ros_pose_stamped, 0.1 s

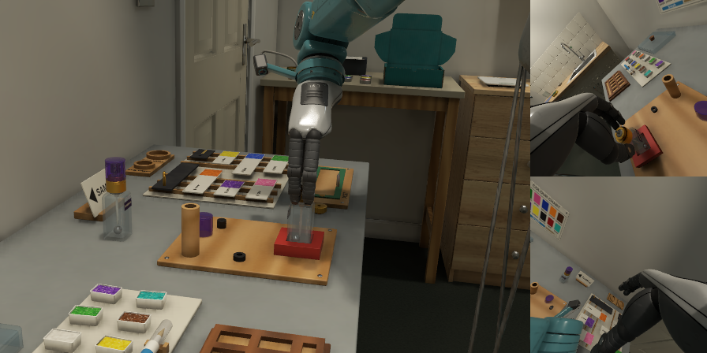R 469 -21 361, 0 0 -100, 100 0 0, 96, tips 15 -12 123, 21 106 124, 4 106 125. L 394 122 94, 0 0 -100, 23 -97 0, 36, tips 15 -21 124, 23 -72 125, 7 -73 126. Camera 223 833 332, 29 -91 -29, -95 -31 4
right_pose: {position: {x: 0.4691, y: -0.0210, z: 0.3606}, orientation: {x: -0.707, y: -0.707, z: 0.000, w: 0.000}}
right_gripper: {position: 0.0960}
right_thumb: {thumb_x: 0.0150, thumb_y: -0.0120, thumb_z: 0.1231}
right_index: {index_x: 0.0212, index_y: 0.1056, index_z: 0.1243}
right_middle: {middle_x: 0.0040, middle_y: 0.1063, middle_z: 0.1253}
left_pose: {position: {x: 0.3943, y: 0.1220, z: 0.0945}, orientation: {x: -0.993, y: -0.118, z: 0.001, w: 0.000}}
left_gripper: {position: 0.0365}
left_thumb: {thumb_x: 0.0150, thumb_y: -0.0212, thumb_z: 0.1245}
left_index: {index_x: 0.0234, index_y: -0.0723, index_z: 0.1253}
left_middle: {middle_x: 0.0068, middle_y: -0.0730, middle_z: 0.1257}

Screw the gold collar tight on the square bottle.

right_pose: {position: {x: 0.4691, y: -0.0210, z: 0.3605}, orientation: {x: -0.707, y: -0.707, z: 0.000, w: 0.000}}
left_pose: {position: {x: 0.3944, y: 0.1219, z: 0.0945}, orientation: {x: -0.993, y: -0.118, z: 0.001, w: 0.000}}
left_gripper: {position: 0.0307}
left_thumb: {thumb_x: 0.0150, thumb_y: -0.0262, thumb_z: 0.1245}
left_index: {index_x: 0.0234, index_y: -0.0673, index_z: 0.1253}
left_middle: {middle_x: 0.0068, middle_y: -0.0670, middle_z: 0.1257}
